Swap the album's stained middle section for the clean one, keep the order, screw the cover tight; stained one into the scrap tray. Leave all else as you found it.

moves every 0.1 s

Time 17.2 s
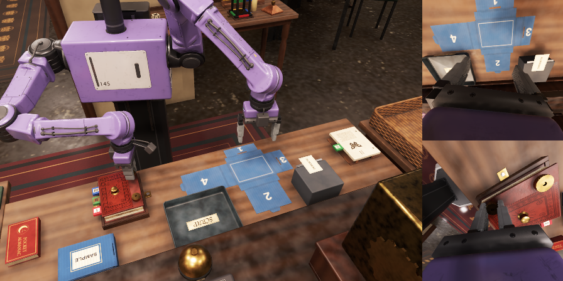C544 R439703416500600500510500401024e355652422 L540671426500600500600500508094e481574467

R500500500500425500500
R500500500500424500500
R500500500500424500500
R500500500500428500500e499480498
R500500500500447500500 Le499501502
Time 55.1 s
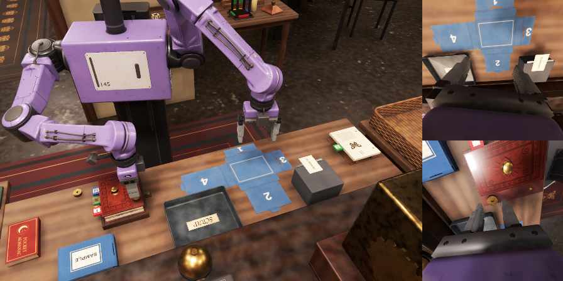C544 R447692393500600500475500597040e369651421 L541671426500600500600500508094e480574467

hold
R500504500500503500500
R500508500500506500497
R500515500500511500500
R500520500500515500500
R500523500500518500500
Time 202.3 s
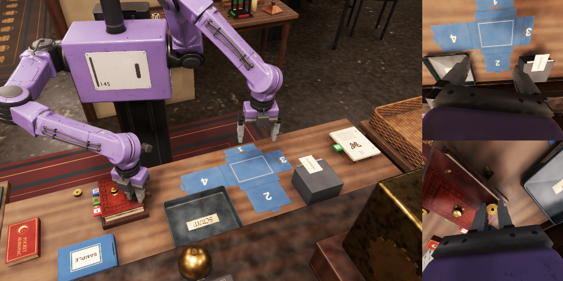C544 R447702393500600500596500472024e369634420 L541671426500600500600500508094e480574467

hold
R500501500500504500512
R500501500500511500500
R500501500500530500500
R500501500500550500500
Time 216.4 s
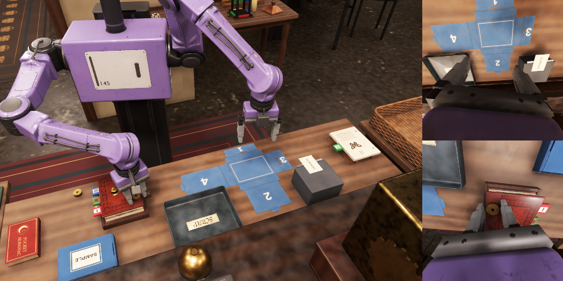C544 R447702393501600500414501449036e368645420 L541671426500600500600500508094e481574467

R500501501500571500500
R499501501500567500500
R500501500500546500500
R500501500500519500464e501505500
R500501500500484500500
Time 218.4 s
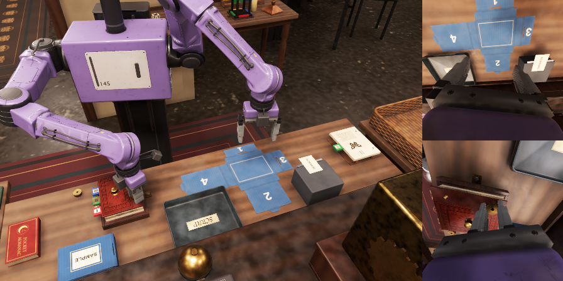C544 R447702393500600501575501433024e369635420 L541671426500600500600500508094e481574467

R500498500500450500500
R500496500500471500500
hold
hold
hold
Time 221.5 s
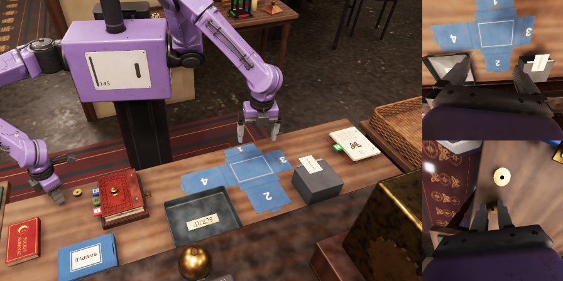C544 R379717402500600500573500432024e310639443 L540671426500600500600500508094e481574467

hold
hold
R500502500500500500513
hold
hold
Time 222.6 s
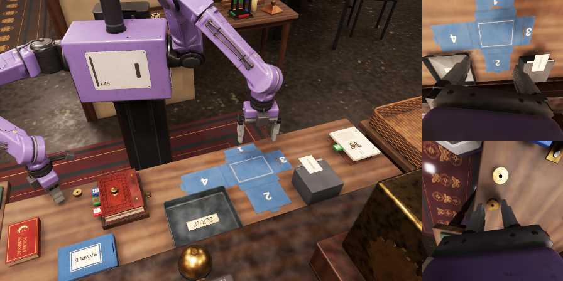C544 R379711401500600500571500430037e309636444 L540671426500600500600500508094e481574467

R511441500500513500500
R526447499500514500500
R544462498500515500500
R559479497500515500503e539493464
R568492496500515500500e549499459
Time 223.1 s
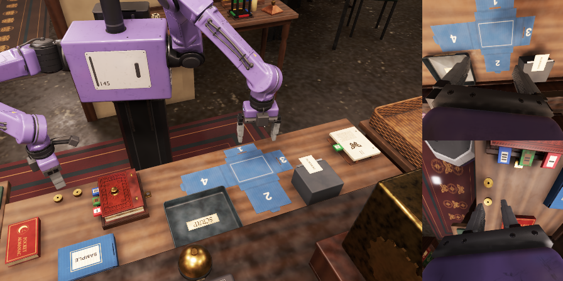C544 R389693401500600500557500418039e315629439 L540671426500600500600500508094e481574467

R572498496500514500500e554501460
R573500496500514500500e558502463
R571501497500513499500
R567501497500512499500
R557502497500510499500
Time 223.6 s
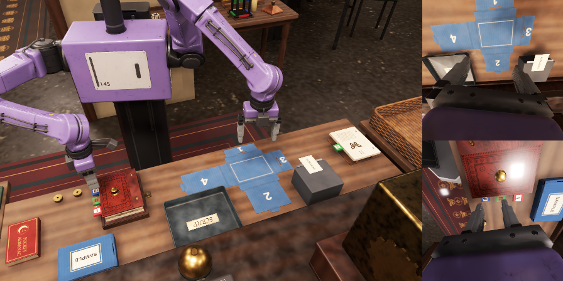C544 R417692400500600500541500409040e337630425 L541671426500600500600500508094e480574467

R544502497500508499500
R529502498
R516501499499503499500
hold
R502501500
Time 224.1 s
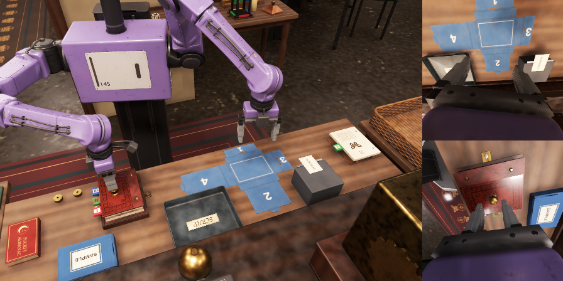C544 R429692399500600500534500406040e348631422 L541671426500600500600500508094e480574467

R500501500500500500500
hold
hold
R500508499500500500496
R500515499500500500494
R500521499
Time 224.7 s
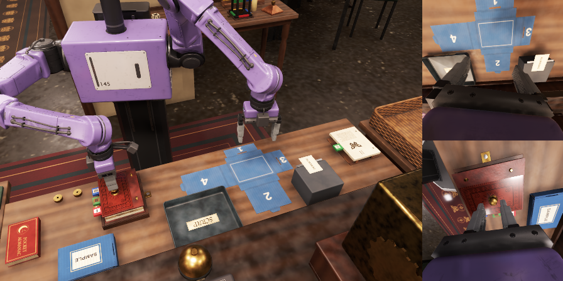C544 R429694399500600500534500406034e348632422 L541671426500600500600500508094e481574467

R500523499
R500523499
R500520500
R500514500
hold
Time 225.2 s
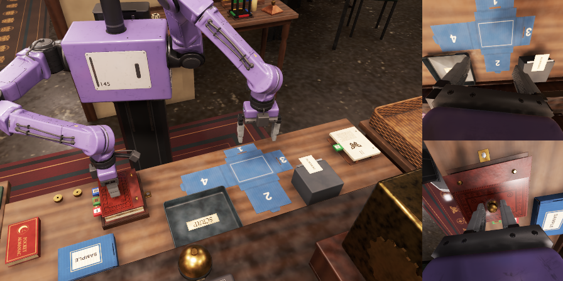C544 R429701399500600500534500406034e349636421 L541671426500600500600500508094e480574467

hold
R500502501500499500466
hold
hold
hold
R500500500
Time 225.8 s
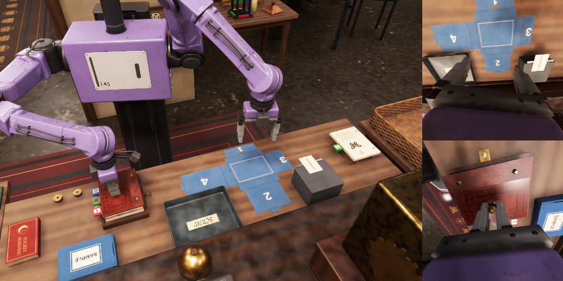C544 R429702399500600500535500406019e349636421 L541671426500600500600500508094e481574467

R500496500
R500490500
R500484500
R499480500
R499479500
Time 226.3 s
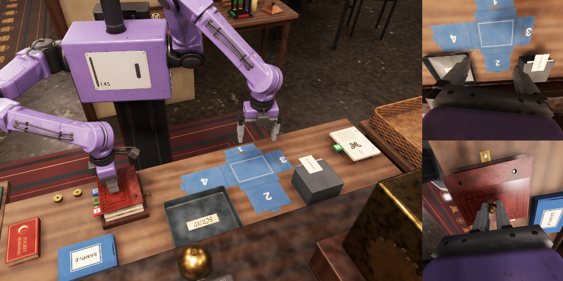C544 R429697399500600500535500406019e349634421 L541671426500600500600500508094e481574467

R500481500
R500487500
hold
hold
hold
hold
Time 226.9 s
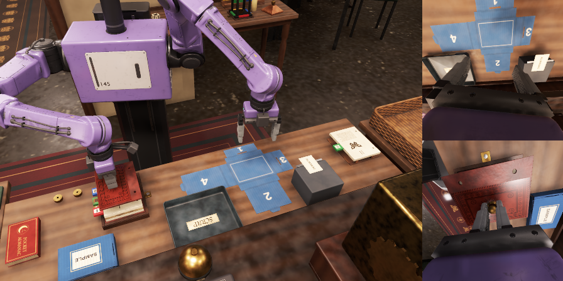C544 R429693399500600500535500406019e349631422 L541671426500600500600500508094e481574467

R493501496
R485501492
R471501485500501500500e478501506
R459500479
R448500473
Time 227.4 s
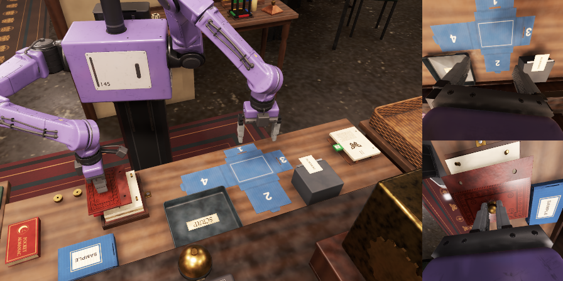C544 R420693394500600500534500406019e343631423 L541671426500600500600500508094e481574467

R442501469
R438501467
R438504467500501500500
R443516471
R452531476
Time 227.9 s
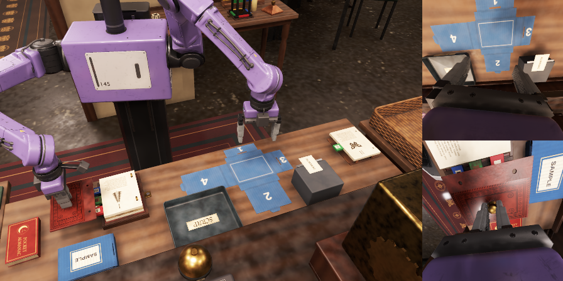C544 R397695381501600500534500406019e330631429 L540671426500600500600500508094e481574467

R468545484
R482552491
R493547496
R498538499e502520499
R500527500e502514499
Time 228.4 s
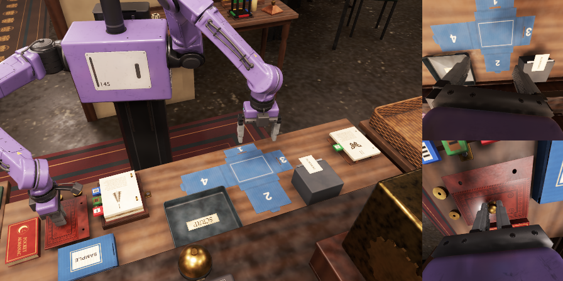C544 R391712378500600501533500406019e328638429 L541671426500600500600500508094e480574467

R500518500
R500511500
hold
hold
hold
hold
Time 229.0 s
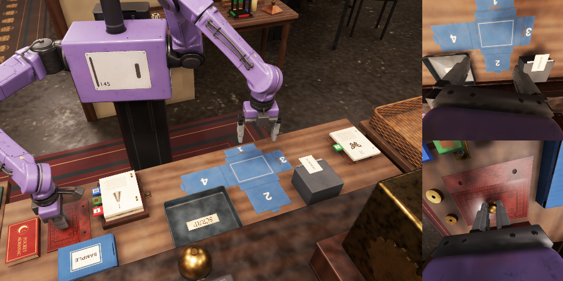C544 R391716378500600500533500406019e328641429 L541671426500600500600500508094e480574467

R500502500500500500515 L497502499500503500500
R500501500 L493502498500506500493
R500494500 L488503497500512500500
R500485500 L483504495500516500489
R500472500 L479505494500521500500
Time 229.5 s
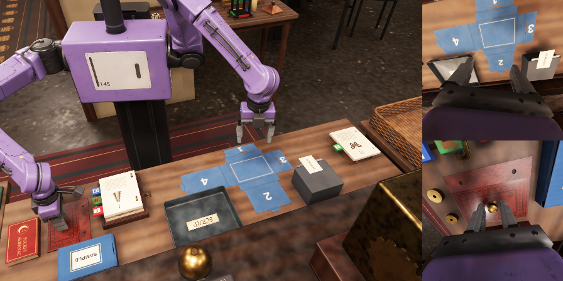C544 R391714378500600500533500406034e328640429 L538671425500600500600500498081e480574468

R502461501500500500503 L476505493500523500495
R512454502 L475506493500525500500e491497508
R525455505 L474506493500525500494e491498507
R542468507500499500500 L474506493500525500500e492498507
R553483508 L474506492500525500494e494497508
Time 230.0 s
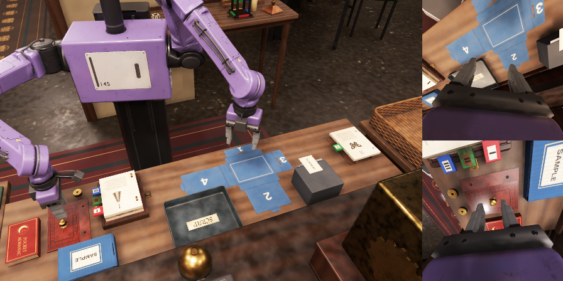C544 R397698379501600500534500406037e330633428 L528673422500600500594500466070e477573470

R557495508 L474506492500526500500e495497508
R554500508500499500503 L474506492500526501494e496497507
R544501507 L474506492500526501500
R532501505 L474506493500525500494
R519501503500500500500 L474506493500525500500
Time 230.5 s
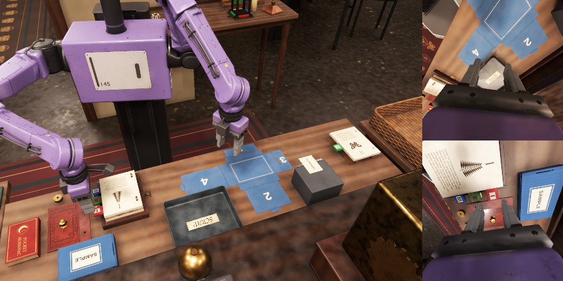C544 R417697382500600500535500406040e344632423 L518675419500600500577500436052e475572472

L473505493500525500495
L473505492500525500500
L474505492500525501495
L476506493500524500500
L478505494500522501500e498499503
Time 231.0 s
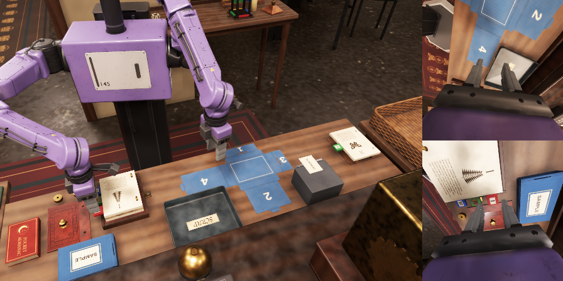C544 R419697383500600500535500406040e346633422 L508677416500600500551500414042e475571474

L482505495500518500500e497500502
L486503496500513500500
R500501500
L496502499500504500497
L499501500500501500497
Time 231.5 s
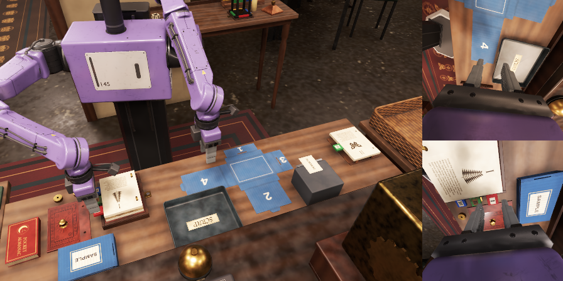C544 R419697383500600500535500406040e346633422 L503678414501600500535500406039e474572474

hold
L500501500
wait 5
L500502500
hold
hold
hold
R500508500
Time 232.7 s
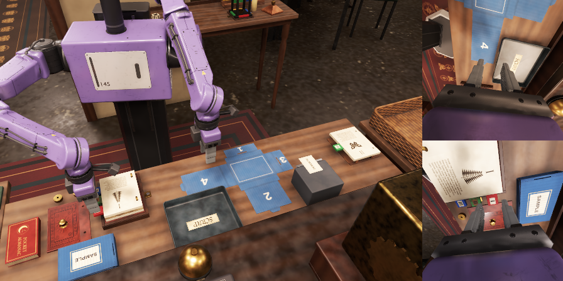C544 R419697383500600500535500406040e346633422 L503678414500600500535500406039e474572474

R500515500500500500497
R500522500
R500524500
R500523500
R500520500
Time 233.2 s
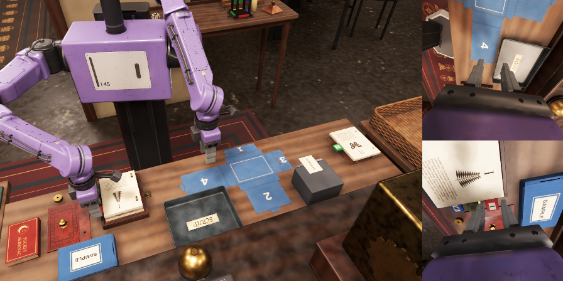C544 R419704382500600500535500406037e346636422 L503678414500600500535500406039e474572474

R500514501
hold
hold
R500501500500500500463
R500501500
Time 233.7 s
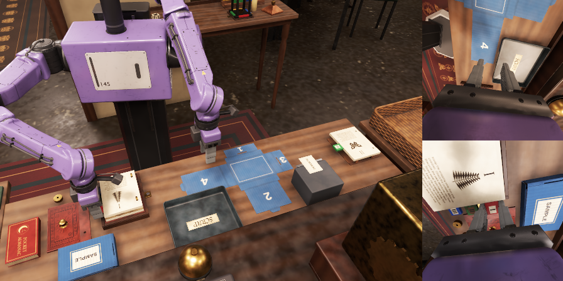C544 R419707383500600500535500406027e346638422 L503678414500600500535500406039e474572474

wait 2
R500500500
R500494500
R500487500
R500480500
R500477501 L500501501
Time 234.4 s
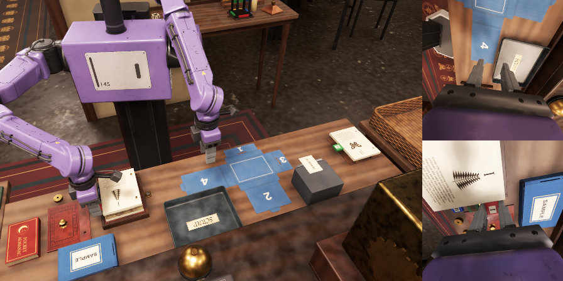C544 R419703382500600500535500406027e346636422 L503678414500600500535500406039e474572474

R500476501
R500477500e498491501
R501483500e498495501
Re500498500
hold
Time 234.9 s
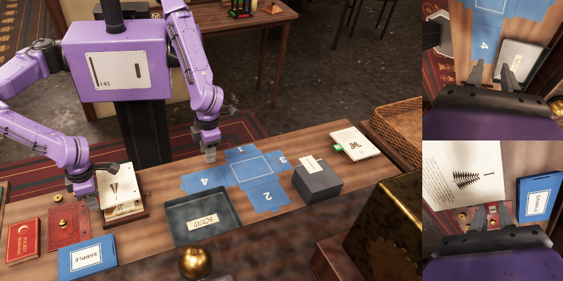C544 R419696383500600500535500406027e346633422 L502678414500600500535500406039e474571473

hold
hold
R493500499 L493502499e502499504
R484500499 L484504498e503499504
R470500497 L469506495e500499504
R458500496 L457507493e498499503
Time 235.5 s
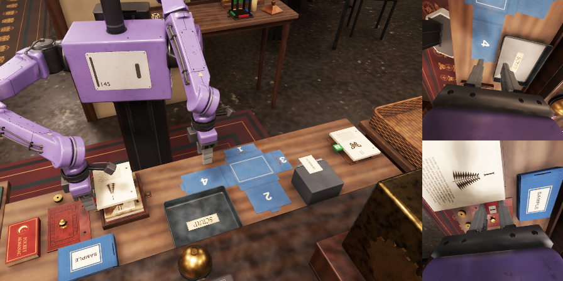C544 R415695382500600500535500406027e342633423 L499679414500600500535500406039e475571474

R447499494 L445509491e499500501
R439499493 L438510490e502501497
R435499493 L434511490e504502493
R434500494 L432511490e504504489
R433499494 L431511490e503506485
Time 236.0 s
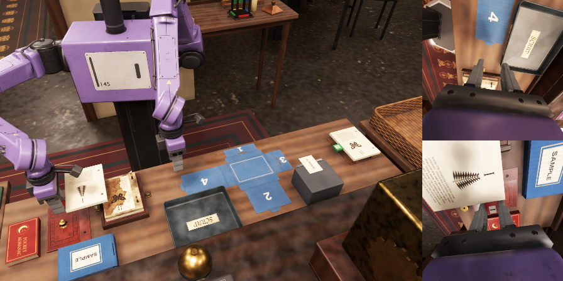C544 R393695379500600500535500406027e327632430 L476682409501600501535500406039e475572472

R434499493 L431511489e502509482
R438499493 L431511489e500512478
R444500494 L431511489e497515476
R456500496 L432512488e492518475
R468500497 L433513487e490522473
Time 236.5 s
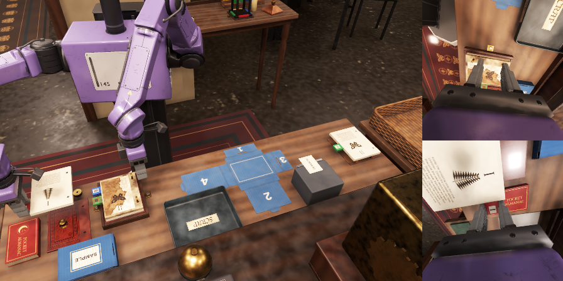C544 R369694376500600500535500406027e315632439 L449686404501600501535500406039e473578463

R481500498 L438514486e490525471
R491500499 L445514486e492526472
L457512488e495523476
L469510490499500501500e498518481
L482506494
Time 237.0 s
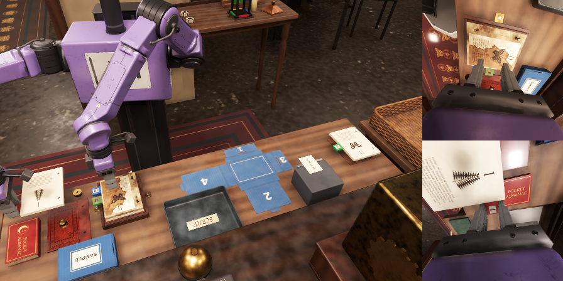C544 R364694375500600500535500406027e313632441 L428691399501600501535500406039e470588452

hold
L497502499
hold
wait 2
L495503498
L488506496e498510493
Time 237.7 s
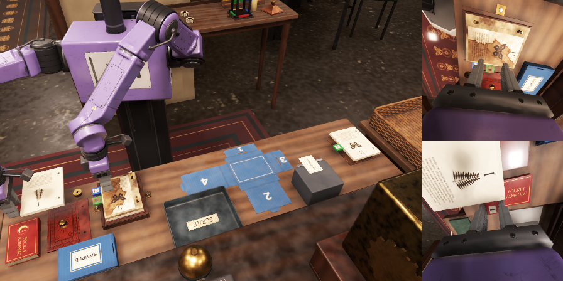C544 R364694375500600500535500406027e313631441 L426692398500600500535500406039e470589450

L477512493e495520485
L469518490e495529479
L471527490e495534476
L478534492e499536476
L488535496e503531480
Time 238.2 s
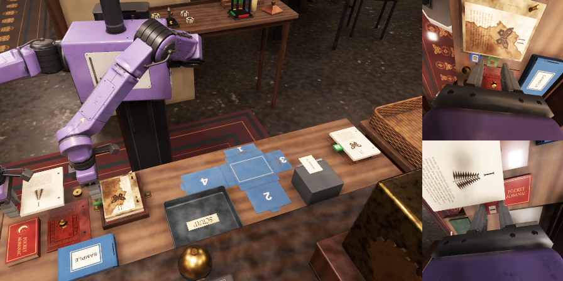C544 R364694375500600500535500406027e313631441 L416699395501600500535500406039e468600443

L495531498
L498525499
L500520500500501501500
L500514500
hold
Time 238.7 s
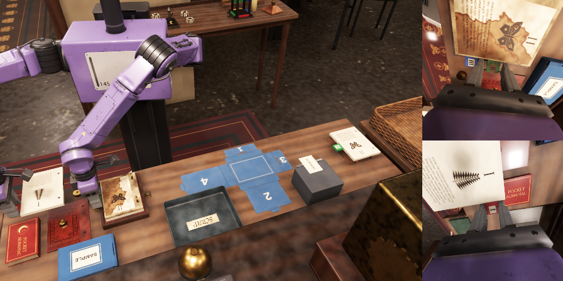C544 R364694375500600500535500406027e313631441 L415709394500600500534500406039e468608439

hold
L500502501500500500461
L500501501
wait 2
L500500500
L500495500
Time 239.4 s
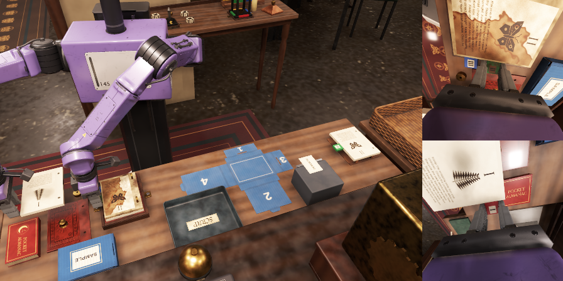C544 R364694375500600500535500406027e313631441 L415709394500600500534500406027e468608438

L500488500
L501481500
L501478500
L501476501
L500475501
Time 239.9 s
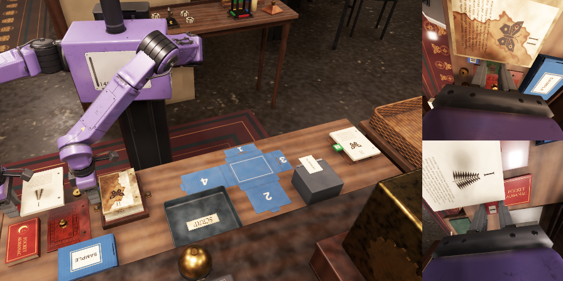C544 R364694375500600500535500406027e313631441 L415703394500600500534500406027e469604440

L500475501
L500477500
L501484500
hold
hold
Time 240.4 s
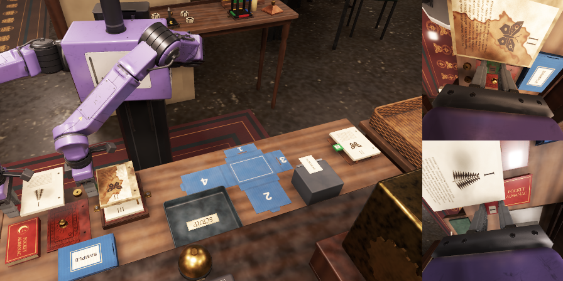C544 R364694375500600500535500406027e313631441 L415695394500600500534500406027e471600442

hold
hold
L507501498
L517501496
L532501491
L545500488
